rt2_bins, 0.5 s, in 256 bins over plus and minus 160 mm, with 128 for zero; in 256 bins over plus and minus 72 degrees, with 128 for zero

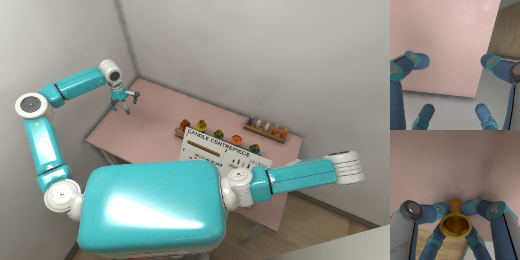R 169 -568 37, 0 0 -100, 49 -87 0, 22, tips 0 -17 122, 18 0 122, 0 19 122, -17 0 122. L 503 169 334, 1 0 -100, -92 -39 -1, 78, tips 0 45 123, 45 0 123, 0 -45 123, -45 0 123. Base. Camera -198 -112 1177, 54 -4 -84, -7 -100 0

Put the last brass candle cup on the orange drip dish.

0 192 113 165 128 128 128 241 128 128 128 128 128 128 128 128 128 128 128 128 128 128 128 128 128 128 97 128 128 128 128 128 128 128 128 128 128 128 128 128 128 128
